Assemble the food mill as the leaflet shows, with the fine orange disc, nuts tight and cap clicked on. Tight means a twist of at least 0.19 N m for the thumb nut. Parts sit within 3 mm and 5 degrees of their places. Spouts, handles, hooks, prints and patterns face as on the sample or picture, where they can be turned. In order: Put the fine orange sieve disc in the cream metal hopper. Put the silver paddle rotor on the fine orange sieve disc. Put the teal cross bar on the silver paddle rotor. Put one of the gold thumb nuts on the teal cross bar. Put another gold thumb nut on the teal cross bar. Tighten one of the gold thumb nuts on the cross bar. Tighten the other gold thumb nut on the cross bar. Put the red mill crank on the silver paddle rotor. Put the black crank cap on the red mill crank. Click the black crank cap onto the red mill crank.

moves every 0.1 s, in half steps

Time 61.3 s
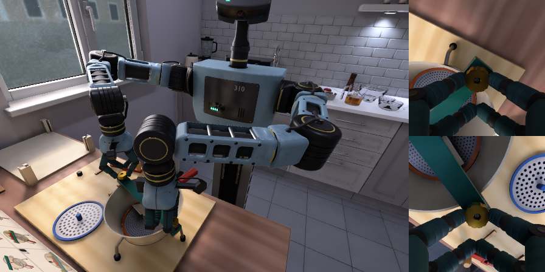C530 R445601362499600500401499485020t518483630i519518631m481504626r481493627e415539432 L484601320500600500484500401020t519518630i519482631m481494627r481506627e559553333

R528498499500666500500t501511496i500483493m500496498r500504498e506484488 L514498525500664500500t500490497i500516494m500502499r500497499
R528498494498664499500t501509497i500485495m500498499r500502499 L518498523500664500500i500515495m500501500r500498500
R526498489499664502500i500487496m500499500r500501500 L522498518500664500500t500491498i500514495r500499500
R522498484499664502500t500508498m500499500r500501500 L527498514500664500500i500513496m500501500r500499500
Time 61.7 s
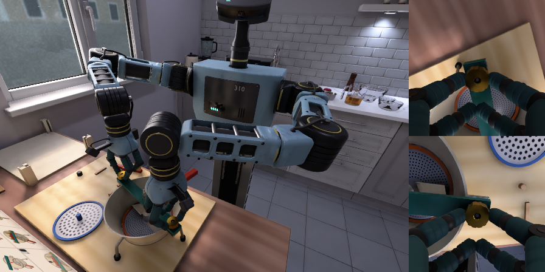C530 R449601361500600500425500566020t519482630i519519631m481505627r481492627e416537430 L486601323500600500414500450020t519518631i519482631m481493627r481507627e562553332

R516498481500664500500i500487496m500500501r500501500 L528498510500664500500t499492498i500512496m500499500r500501500
R511498479500666500500i500488496r500501500e513484475 L529498504500664500500t499494498i500510497m500498501r500503501
R507498477499666502500t500507498i500489496m500501500r500499500 L528498499500664500500t500495499i500508498m500496502r500505502
R501498476499666502500t500506498i500491497m500503500r500497500 L527498491500664500500t500496499i500506498m500495502r500505502
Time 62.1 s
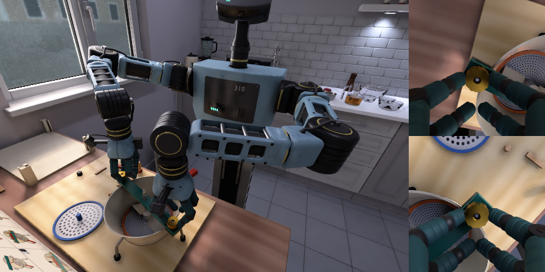C530 R450601357500600501504499600021t518482631i519518631m481507628r481491628e417535426 L490601323500600500406500534021t519519631i519482631m481490629r481510629e566553331

R496498478499664502500t500505499i500493498m500504501r500496501 L524500488500664500500i500506498m500495501r500505501
R490498479499664502500 L520500483500664500500t500496499i500505499m500496501
R486498484499664502500t500507498i500491497m500500501r500500501e509488487 L517500480500664500500i500505498
R482500486499664502500i500490497m500498500r500502500e508484493 L512498477500664500500t500494498i500508497m500502499r500498499
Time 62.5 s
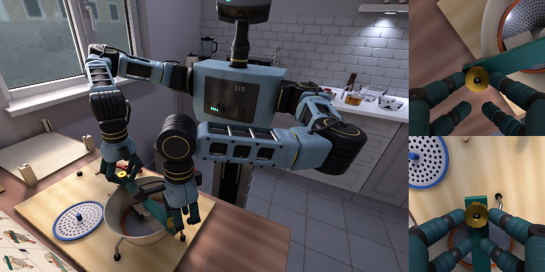C530 R448601354500600501579500561021t518481631i519519631m481509629r481488629e419534423 L493601321500600500466500594021t519519631i519482631m481486630r481514629e569552330

R480500492497664501500m500498499 L506498476500664500500t500493497i500511496m500505498r500495498
R477498497497664501500t501506498i499492497m500500499r500500499 L500498478498666499500t500492497i500512496m500506498r500494498
R476498503500664500500t501505498i499493497m500502500r500498500 L494498477498666499500t500491497i500513495m500506498r500494498
R478498509500666500500t501505499i499494498m500503501r500497501 L490498481498666499500t500490497i500515495m500505498r500495498
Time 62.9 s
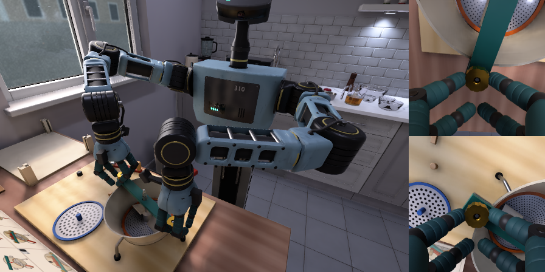C530 R444601353500600500598500479021t519482631i519519631m481509628r481489628e419532424 L492601317500600500551500586020t519518631i519482631m481492628r481508627e568552330

R480498512500658500500t500503499i500495499m500502501r500498501e499488511 L486498484500656500500t500493498i500511496m500502499r500498499
R487498511499620502500t500501500i500498500m500499500r500501500e500488509 L489498490500618500500t500498499i500504499m500499500r500501500
R494498508500564500500t500499500i500501500m500499499r500501499e501492503 L496498495500564500500t500501500i500499500m500497501r500503501
R504498500500484500500t500497500i500503500m500502500r500498500e503500495 L505498503499486502500t500503500i500497500m500495501r500505501
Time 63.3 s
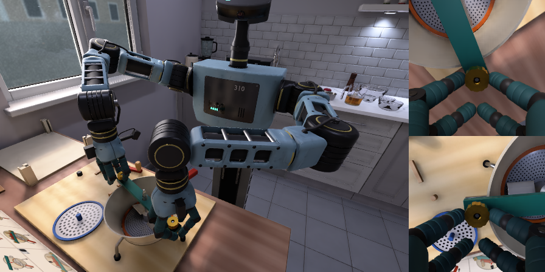C530 R442601354500600500569500427024t518480631i519520631m481509628r481488629e419530426 L490601315500600500590500543023t519519631i519480631m481491628r481509627e565552331

R514500494500416500500t500495500i500505500m500505500r500495500 L515498510499416502500t500505500i500495500m500493501r500507501
R522500491500368500500t500495500i500506500m500511502r500491502 L519500516499368502500t500506500i500495500m500489502r500511502
R526498493500346500500t500497500i500502500m500511502r500491502 L519500521500346500500t500503500m500489502r500511502
R528498499500338500500m500509502r500492502 L512500524502338501500i500498500m500491502r500509502
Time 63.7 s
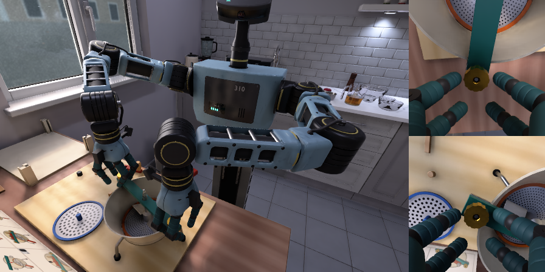C530 R445601353500600500599500484034t518475631i519525631m481519630r481480630e419532424 L493601317500600499546501589033t519525631i519475631m481480630r481519629e568552330

R528498503500336500500m500506501e501510489 L509498527502336501500r500506502
R527500509500334500500m500504501e498510495 L501498528502334501500t499500500m500497501
R524498515500334500500r500498500e498506499 L497498528500334500500m500498501r500502501
R521498520500334500500 L492500525500334500500
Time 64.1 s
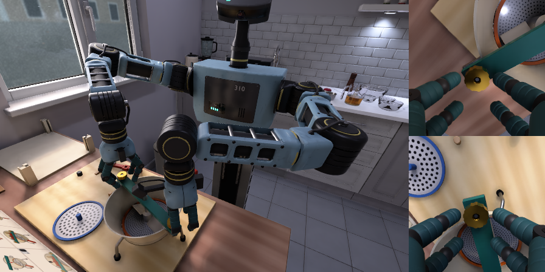C530 R449601354500600500575500566033t518475631i519525631m481524631r481476631e419533423 L493601321500600500460500592034t518525631i519475631m481476631r481524631e569552330

R518498523500334500500 L486500522500334500500
R511500526500334500500 L484498519500334500500
R507500526500334500500 L479498514500334500500
R500498527500334500500e490512520 L478498509500334500500
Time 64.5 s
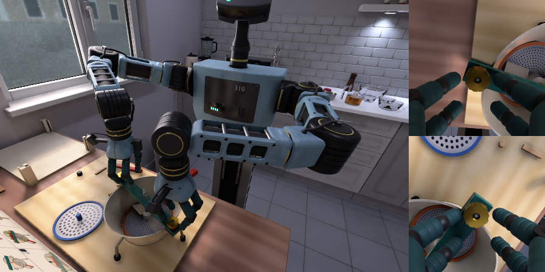C530 R450601358500600500496500600033t518475631i519525631m481524631r481475631e417535426 L490601323500600500404500527034t518525631i519475631m481476631r481524631e566553330

R495498527502334501500e490510520 L476498503500334500500
R490498524502334501500e490512520 L477498497499334502500
R485498521502334501500e491514518 L480498492499334502500
R480500517501336498500e493510519 L482500486499334502500
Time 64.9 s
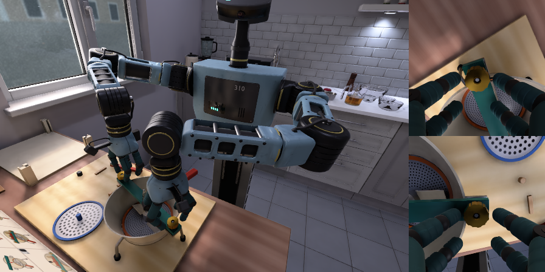C530 R448601361499600500420499560033t518475631i519525631m481524631r481475631e416537429 L486601323500600500418500443034t518525631i519475631m481476631r481524631e562553332

R478498511501336498500 L486500484500334500500
R477498506501334498500 L490500479500334500500
R478498500500334500500 L496498478500334500500
R478500495500334500500 L501498476500334500500
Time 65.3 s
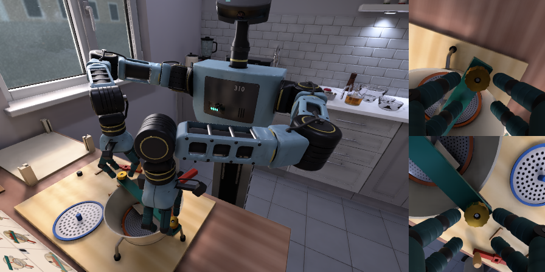C530 R444601362500600500403500476033t518475631i519525631m481524631r481475631e415539432 L484601320500600500493500400034t518525631i519475631m481476631r481524631e559553333

R480500490500334500500e499506497 L507498474499334502500
R483498485500334500500 L512500477499334502500
R488498480500334500500 L518500478499334502500
R491498478500334500500 L524500483500336500500
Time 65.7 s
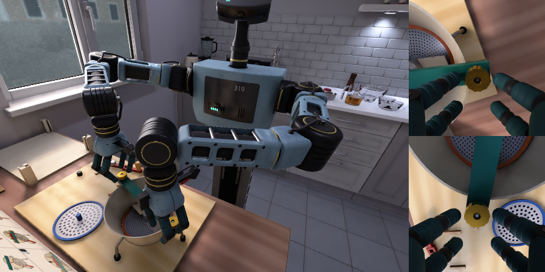C530 R441601359500600500457500410033t518475631i519525631m481524631r481475631e415540431 L485601316500600500573500431034t518525631i519475631m481476631r481524631e560553333

R496498478500342500500 L524498488500344500500
R500498482500384500500 L519498494500384500500
R503498490500432500500 L513498497
L507498499500470500500
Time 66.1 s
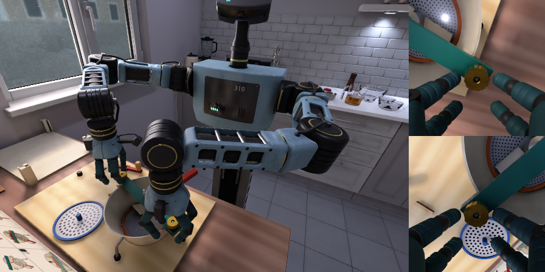C530 R441601356500600500516500401033t518475631i519525631m481524631r481475631e415542429 L488601314500600500599500484034t518525631i519475631m481476631r481524631e562554332

R502500501499490502500
L504498502
hold
hold
R504498502500502500500t500505500i500494500m500495500r500505500 L503500504502504501500t500496500i500506500m500505500r500495500
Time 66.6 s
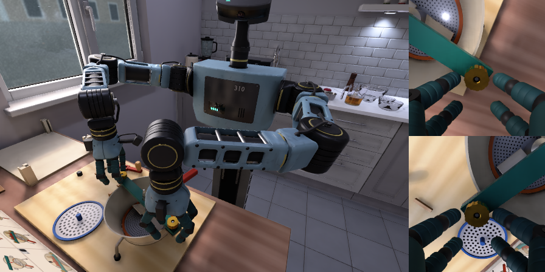C530 R441601356500600500518500402033t518475631i519525631m481524631r481475631e415542429 L488601314500600500599500487034t518525631i519475631m481476631r481524631e562554332

R504498502501504498500
Rt500505500m500495500 L501500503502504501500t500496501i500506500m500505500r500495500
R503498504500512500500t500504500i500499500m500496500r500504500 L501500503499512502500t500496501i500504500m500504500r500496500
R503500511500550500500t500510496i500485494m500486495r500513495e500492504 L495500504499552502500t500498499i500505498m500505498r500496498
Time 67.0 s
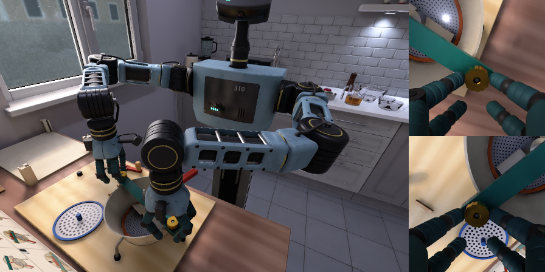C530 R441601357500600500516500401024t518480631i519521632m481519631r481480631e415542429 L487601315500600500599500484024t518520632i519480632m481481631r481519631e562554332

R504500518499598502500t500518492i500471486m500474487r500526488e498488512 L489500508499598502500t500492497i500515495m500513495r500487495
R509498522500636500500t500520491i500468483m500473485r500527486 L485500512500634500500t500488495i500521491m500519492r500481492
R512496524500654500500t500516493i500472487m500486492r500515493 L485498517500654500500t500488495i500521491r500483493
R518496523500660500500t500514494i500476489m500491496r500509496 L486498522500660500500r500491496
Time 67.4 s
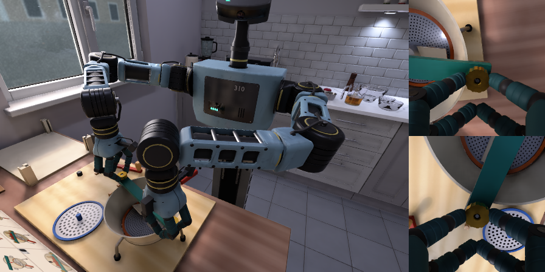C530 R441601359500600500458500409019t518483630i519518630m481505626r481494626e415540431 L485601316500600500574500432020t518518630i519483631m481494626r481506626e560553333

R521498520500664500500t500512495i500478491m500493497r500506497 L492498525499664502500t500490497i500518493m500505498r500495498
R526498516500664500500t501511496i500480492m500495498r500505498e502490501 L497498528499664502500t500491497i500516494m500504499r500497499
R528498510500666500500i500481492m500495498r500504498e504484497 L501498528499666502500t500492497m500503499
R529498506500664500500t501510496i500481493m500496498 L509498527500666500500i500514494r500498499
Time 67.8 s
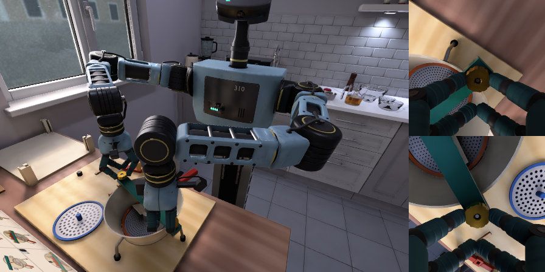C530 R444601362500600500404500474020t518482630i519518631m481506626r481494626e415539432 L484601320500600500495500400020t518519630i519483631m481493627r481506627e559553333

R530496499500664500500i500482493r500503498 L514498525500664500500t500492497i500513495m500502499
R528498494500664500500m500497498 L518498523500664500500
R526498489500664500500t500510497r500503499 L522498518499664502500t500491497i500514494m500503498r500497498
R522498484500666500500m500496498r500504498e512486472 L525498513499664502500t500490497i500515494m500504498r500496498
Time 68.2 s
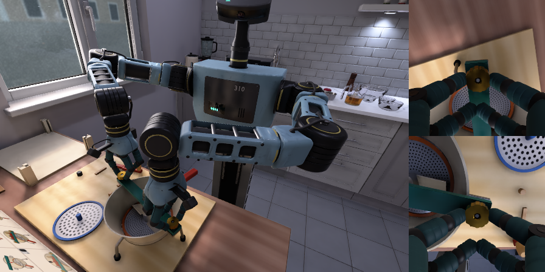C530 R448601361500600500418500557020t519482630i519518631m481506626r481493626e415538430 L486601323500600500420500440020t519519630i519483631m481493627r481507627e562553332

R517498480500666500500t500511496i500480492m500495498r500505498e515480472 L527498509499664502500i500516494m500505498r500495498
R512498477500666500500e515482472 L528498503500666500500t500488496i500519492m500507497r500493497
R507498477500664500500 L528498499500666500500
R501498476500664500500 L526498493500666500500i500519493
